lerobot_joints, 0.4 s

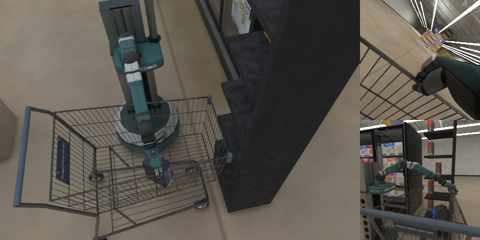R joints -2 60 58 7 0, 874 47 909, 31 1 -95, 95 4 31, 6, tips 15 36 124, 21 56 126, 4 57 126. Torso joints 587. Camera 1494 83 2229, -57 8 -82, 20 98 -5
{"j1.pos": -2.2, "j2.pos": 60.2, "j3.pos": 57.9, "j4.pos": 7.0, "j5.pos": 0.0, "grip.pos": 6, "thumb_x.pos": 15.0, "thumb_y.pos": 35.6, "thumb_z.pos": 124.3, "index_x.pos": 21.4, "index_y.pos": 55.7, "index_z.pos": 125.8, "middle_x.pos": 4.5, "middle_y.pos": 56.6, "middle_z.pos": 125.7, "t1.pos": 587.3}

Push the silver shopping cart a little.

{"j1.pos": -2.2, "j2.pos": 60.2, "j3.pos": 57.9, "j4.pos": 7.0, "j5.pos": -0.1, "grip.pos": 76, "thumb_x.pos": 15.0, "thumb_y.pos": -2.4, "thumb_z.pos": 124.4, "index_x.pos": 21.3, "index_y.pos": 95.5, "index_z.pos": 125.3, "middle_x.pos": 4.4, "middle_y.pos": 91.0, "middle_z.pos": 125.7, "t1.pos": 587.3}
